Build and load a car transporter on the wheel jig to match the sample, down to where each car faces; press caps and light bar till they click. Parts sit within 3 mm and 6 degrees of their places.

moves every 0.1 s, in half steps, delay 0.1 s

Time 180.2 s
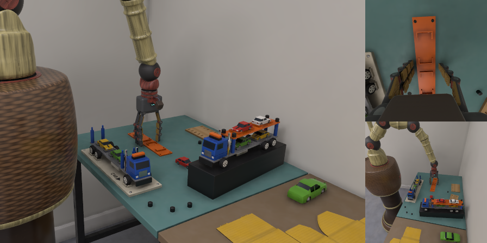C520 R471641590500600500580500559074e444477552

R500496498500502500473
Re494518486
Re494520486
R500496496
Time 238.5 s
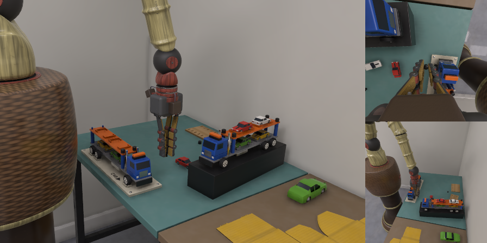C520 R492617510501600498430499429012e456449501

R411484599502496500500
R405486595502496502500
R403486591
R399484587502496502500
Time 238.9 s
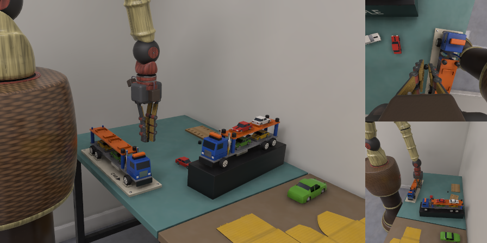C520 R473614534502600498432500427012e444446515

R397484583
R393486579502496504500
R396490573
R404494567
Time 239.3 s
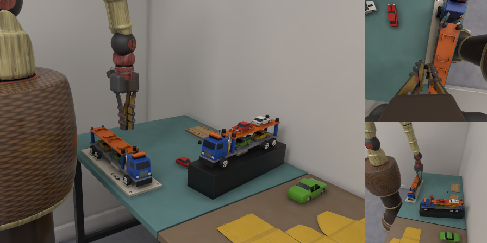C520 R452611551502600498434500425012e430443527

R416498557
R432502548
R451508534502498502500
R469514523
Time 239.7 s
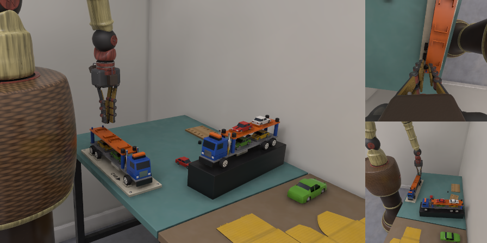C520 R435611564501600498434499425012e418443535

R482512511502500502500
hold
R498500498
R500498496
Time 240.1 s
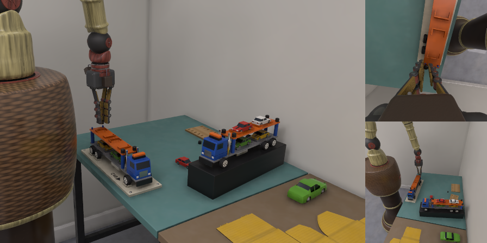C520 R430614568500600499434499424012e416445538

hold
hold
hold
R502496496
hold
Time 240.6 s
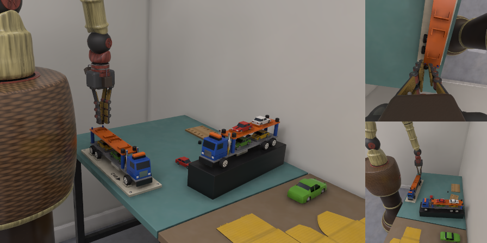C520 R430614567500600499434499424012e416445538

hold
hold
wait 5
R502498498
R506500498
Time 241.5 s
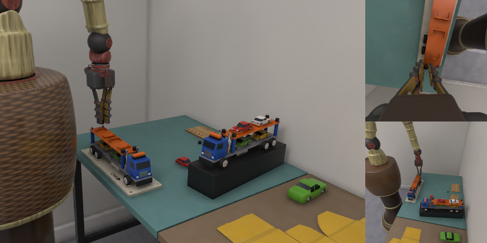C520 R430614567500600499434499424012e416445538

R506502498
R502502498
R500502498
R500504498
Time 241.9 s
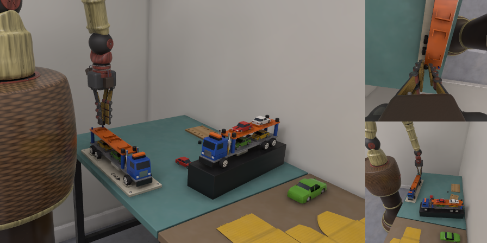C520 R431614567500600499434499425012e417446538

R500504498
R500502496
R500502496
hold
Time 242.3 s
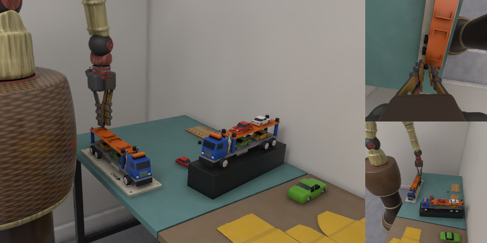C520 R431616568500600499434499424012e417447539

R500502498
hold
R500502496
R500502496
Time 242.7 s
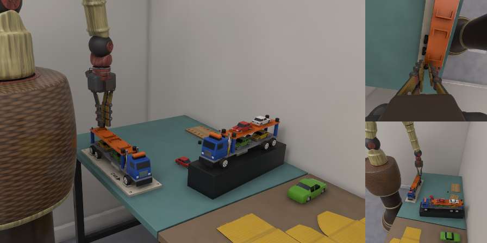C520 R431617567500600499434499424012e418447539

R498504496
R498506496
R500498498
hold
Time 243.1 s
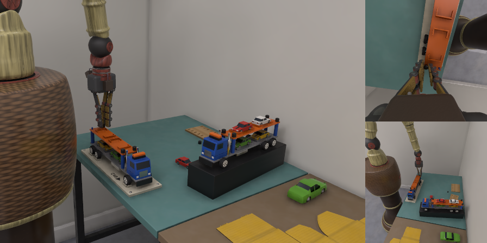C520 R431617568500600499434500424012e418448540

hold
hold
R500498496
hold
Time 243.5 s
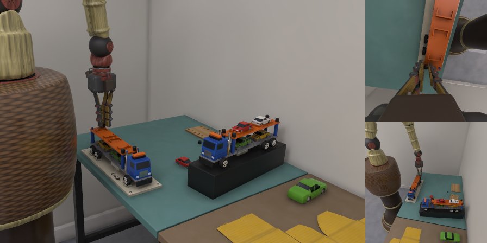C520 R431617568500600499434499424012e418448539

R500500494
R502502490
R502504490
R500506492
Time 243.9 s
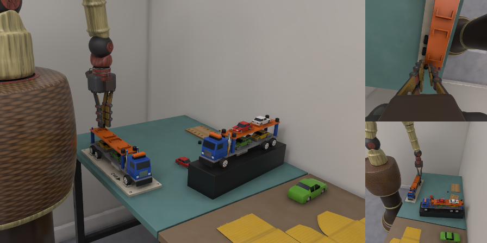C520 R431617567500600499434499424012e418448539

R500508494
R500510494
hold
hold
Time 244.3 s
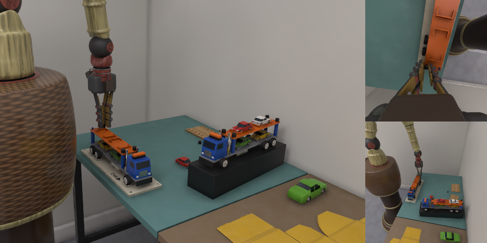C520 R431617567500600499435500424012e418448539

R500504492500500500513
R500502492
R500500492
R500498494
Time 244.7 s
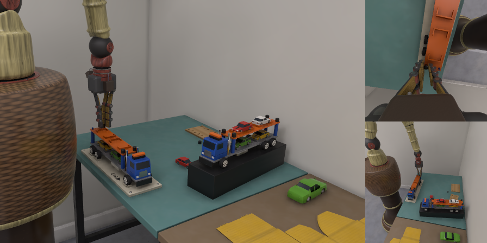C520 R431617567500600500435500424012e418448539

R500488494
R502474496
R516468503
R536470509
